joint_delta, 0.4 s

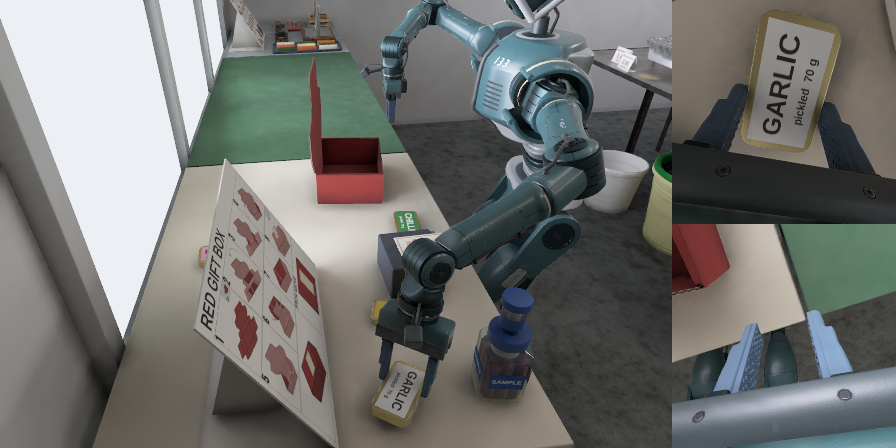R joints 117 52 -116 124 -79 77 -117, 372 -198 137, 0 0 -100, 6 -100 0, 40. L joints 103 83 -123 56 -87 62 -140, 372 744 44, 12 24 -96, 91 -42 1, 62. Torso joints 408. Base. Camera 437 1251 678, 7 -83 -55, -100 -7 -2

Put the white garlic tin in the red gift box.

R500501500500500500500500 L583591582737355639588486 B500500500
